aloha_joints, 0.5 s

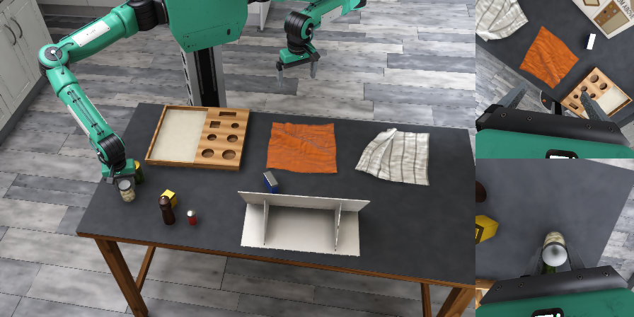R joints 95 63 -121 86 94 -63 32, 587 -497 61, 0 -1 -100, -17 -99 1, 45. L joints 101 36 -86 95 100 -100 60, 602 166 354, 0 0 -100, 0 -100 0, 110. Torso joints 671. Base. Camera 1762 -395 1363, -65 18 -74, 33 94 -6
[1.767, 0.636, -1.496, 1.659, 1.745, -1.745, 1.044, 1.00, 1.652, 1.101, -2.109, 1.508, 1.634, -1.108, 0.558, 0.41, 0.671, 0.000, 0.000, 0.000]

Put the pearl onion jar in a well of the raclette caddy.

[1.768, 0.636, -1.496, 1.657, 1.746, -1.746, 1.043, 1.00, 1.756, 1.048, -2.097, 1.620, 1.642, -1.202, 0.710, 0.33, 0.670, 0.000, 0.000, 0.000]
